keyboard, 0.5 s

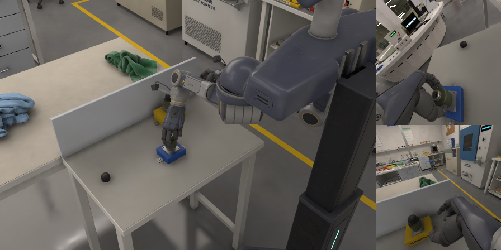R 41 946 1378, -72 70 -5, -6 0 100, 29, tips 15 16 124, 15 77 125, 7 44 74, -10 40 66, -22 39 59. L -70 1034 1147, 0 100 0, 28 0 96, 41, tips 15 -18 124, 24 -74 125, 6 -74 125, -10 -41 64, -21 -40 58. Base. Camera 1119, 0 64 76, 100 0 0

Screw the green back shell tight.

L> d2 f1 s1 e35 x16 thumb 0 -1 0 index 0 2 -1 middle 0 2 0 ring 0 0 -4 little 0 -1 -3
